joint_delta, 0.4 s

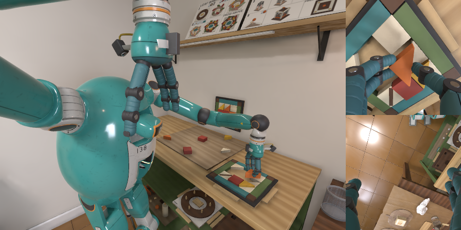R joints 121 84 -71 112 127 -109 -29, 327 -250 451, 0 0 -100, 0 100 0, 126, tips 0 -75 146, 12 74 147, -12 74 147. L joints 60 36 -35 72 -125 101 -40, 554 231 74, 1 2 -100, 30 -95 -1, 23, tips 0 20 145, 12 -19 146, -12 -20 146. Torso joints 483. Base. Camera 472 -506 534, -38 88 -28, 92 39 0

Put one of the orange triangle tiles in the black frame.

L488495493482498475489485t500491497i500506498m500507498 B500500500
